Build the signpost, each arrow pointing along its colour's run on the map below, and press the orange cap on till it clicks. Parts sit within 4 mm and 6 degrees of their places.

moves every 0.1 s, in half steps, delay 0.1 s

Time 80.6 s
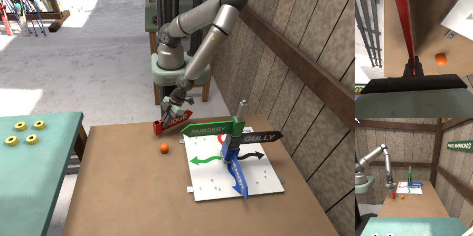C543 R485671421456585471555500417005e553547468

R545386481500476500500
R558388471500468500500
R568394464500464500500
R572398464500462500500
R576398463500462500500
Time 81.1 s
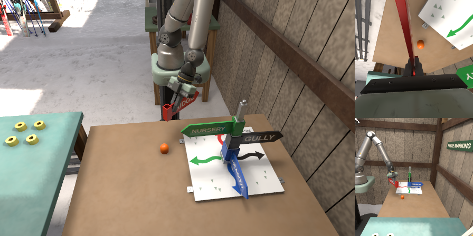C543 R498640414465585461574500433005e525517490

R578396463500462500500
R576398463500460500500
R576400465500460500500
R580400465500460500500
R584404463500460498500
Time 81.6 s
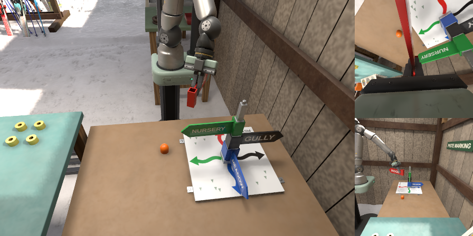C543 R519612404481585451594500465005e505510502

R588416461500460498500
R593430460498460500500
R591454459498466500500
R578480465500474500500e544510475
R560498474500482500500
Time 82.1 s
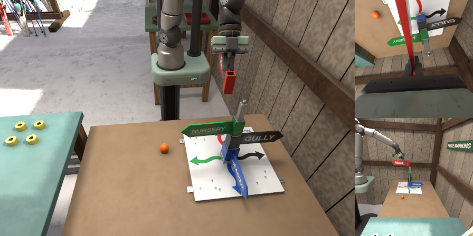C543 R544591394500585447600500500005e506510501

R543504483498488500500
R523506489
R512504495500498500500
hold
R500500500
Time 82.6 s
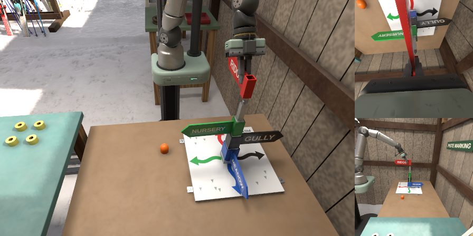C543 R554591389505585447599500510005e513512497

hold
hold
R500508498502500500500
R500518498
R500522498
R500522500
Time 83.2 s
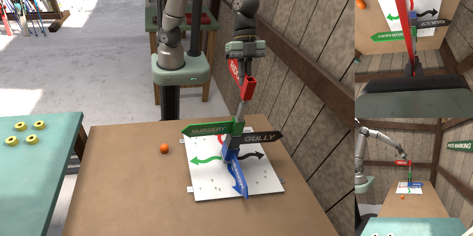C543 R554593389505585448599500511005e514512496

R500524500
R500524502
R500524502
R500530500
R500548500
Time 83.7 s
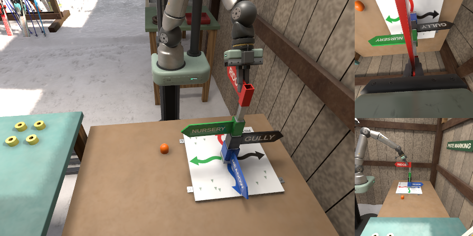C543 R554600389505585448599500511005e516513494

R500562500
R500558500
R500546500
R498530500
R500518500500500500531
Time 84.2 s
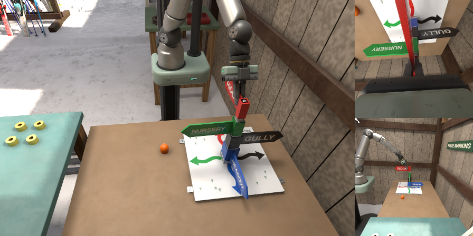C543 R555614389505585448599500511005e521516490

R500508500
hold
hold
hold
hold
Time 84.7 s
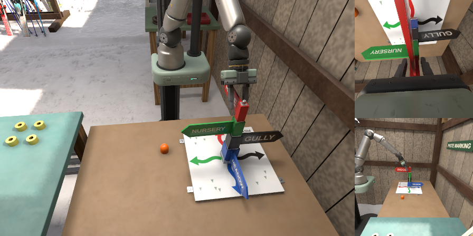C543 R554617389505585448599500511036e522517489

R499478514
R496452530
R486422539502504500500
R470408538506512500500
R444426527514532499500
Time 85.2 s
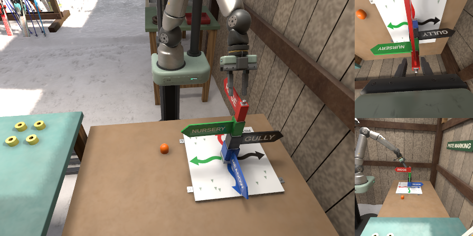C543 R552604395504586449600500508036e516513496

R421462513524552499530
R417508507528564496500e517508483
R423540509531568492500e534514468
R431562510529568488500
R434572506527570486500
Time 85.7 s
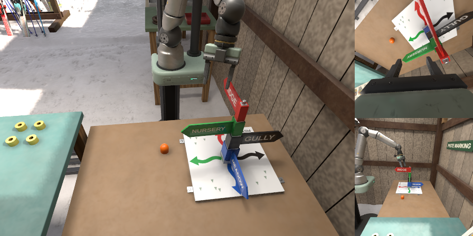C543 R532602399488596473590499456066e513512496

R435574508525570481500
R439574508521568479500
R442574506518568475500
R444574505516568473500
R444574503512568471500e489522445
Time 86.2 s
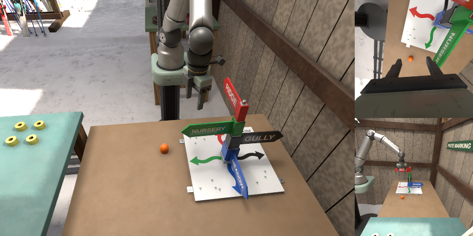C543 R515623401500600499543500410066e517518481

R444572501506568470500
R446570499502568470500
R444572497498568470500
R444572495494568470500
R442570493490566471500e447524453
